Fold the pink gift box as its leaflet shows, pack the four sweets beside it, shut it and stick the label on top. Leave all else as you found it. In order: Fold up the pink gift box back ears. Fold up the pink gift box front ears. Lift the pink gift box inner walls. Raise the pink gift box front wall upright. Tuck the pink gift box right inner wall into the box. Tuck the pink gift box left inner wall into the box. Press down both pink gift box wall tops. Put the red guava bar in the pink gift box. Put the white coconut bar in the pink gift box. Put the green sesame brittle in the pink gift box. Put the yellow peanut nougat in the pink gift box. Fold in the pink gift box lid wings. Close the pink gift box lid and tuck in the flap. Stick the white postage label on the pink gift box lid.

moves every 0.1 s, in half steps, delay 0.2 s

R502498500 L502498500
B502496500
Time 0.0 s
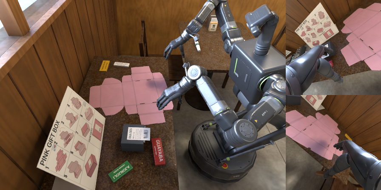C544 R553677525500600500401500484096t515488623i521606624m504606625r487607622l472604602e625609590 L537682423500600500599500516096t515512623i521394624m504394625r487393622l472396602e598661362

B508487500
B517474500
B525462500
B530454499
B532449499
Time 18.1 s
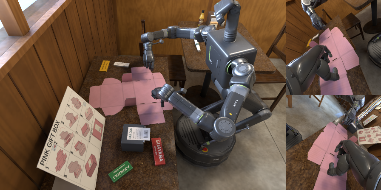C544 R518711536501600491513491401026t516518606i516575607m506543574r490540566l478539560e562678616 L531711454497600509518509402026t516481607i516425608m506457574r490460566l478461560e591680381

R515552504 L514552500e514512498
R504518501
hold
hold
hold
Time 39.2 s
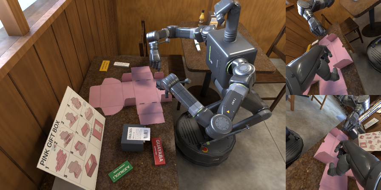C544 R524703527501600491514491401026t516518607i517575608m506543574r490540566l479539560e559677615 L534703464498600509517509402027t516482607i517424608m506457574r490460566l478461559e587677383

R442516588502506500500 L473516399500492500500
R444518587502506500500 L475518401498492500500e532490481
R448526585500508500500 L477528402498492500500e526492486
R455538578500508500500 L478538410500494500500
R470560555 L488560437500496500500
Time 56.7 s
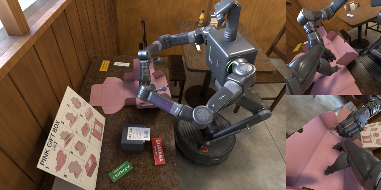C544 R508721496499600499505499400089t515497626i520597627m502604625r488602621l472601604e543683587 L520711465530594518506517402021t516471624i521436626m505436625r487435622l472433609e572680398

L450500489497490533500m500498500
L442502491497492533500t500501500l500499500
L433504488497494533500e491492507
L421506488495496533500t500497500i500503500m500501500r500502500l500502500
L415510487495496531500t501490498i500506498m500503499
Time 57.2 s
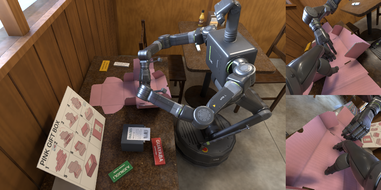C544 R508721496498600499505499400088t515497626i520596627m503604625r488602621l472601604e543683587 L508711463507598517508517402026t515474624i521433626m504433625r487432622l472430609e572679398

L420512490494498527500t500499500i500502500m500501500r500503500l500504500
L430510490495500521500t500494499i500504499m500502500
L450504493496500515500t499502501i500499501
Lt500496499i500502499
Lt501489497i500506499m500504499
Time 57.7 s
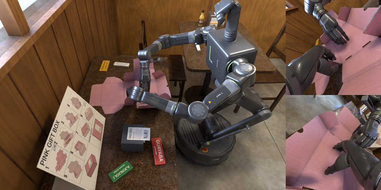C544 R508721496499600499505499400088t515497626i520596627m503604625r488602621l472601604e543683587 L487714460482597513506515401019t515469624i521436625m504434625r487435622l472433609e566678405

L502500500t500502500i500499500m500501500
hold
Lt499508502
hold
hold
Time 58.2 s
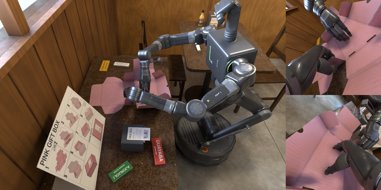C544 R508721496499600499505499400088t515497626i520596627m503604625r488602621l472601604e543683587 L484714459479597512506514401014t515467623i521438625m504437625r487436622l472434609e565677407

L490498500500504500500r500503500l500503500
L480498501500508502500t501495499i500502500m500501500r500506500l500506500
L484496504500508502500t500498500i500501500m500502500r500502500l500503500
Lt500496500i500504500m500505500r500505500l501506500
Li500504500m500505500r500505500l501506500
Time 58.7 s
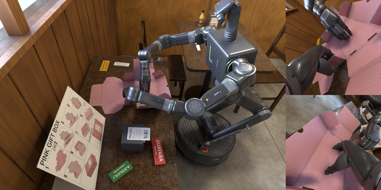C544 R508721496498600499505499400088t515497626i520596627m503604625r488602621l472601604e543683587 L482714459479597513503514401018t515469624i521436625m504437625r487438622l472437609e563676410

Lt500497500i500504500m500505500
Lt500497500i500504500m500505500r500506500l500506500
Lt500497500i500504500m500505500r500505500
Lt500496500i500505500m500505500
Lt500496500i500505500m500504500
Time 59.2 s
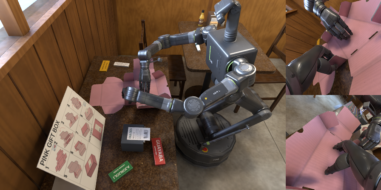C544 R508721496499600499505499400088t515497626i520596627m503604625r488602621l472601604e543683587 L481714459479597513501514401007t515465624i521442625m504444625r487445622l473445610e562676411

Lt500501500i500505500m500503500
Lt500495498i500502499m500501499r500503500l500502500
Lt501487495i500505497m500503498
Lt502478492i499508496m500504497
Lt502479492i499508496r501504498
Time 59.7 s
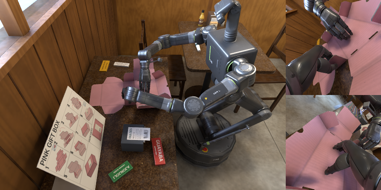C544 R508721496499600499505499400088t515497626i520596627m503604625r488602621l472601604e543683587 L481714459479597513501514401001t515464624i521448626m504448626r487449622l472448610e562676411

Li499509496m501505497r501506497
L506492501499498506500m501506497l500501500
L512486502496498513500
L523478503497496519500
L529476506497496523500e537504448
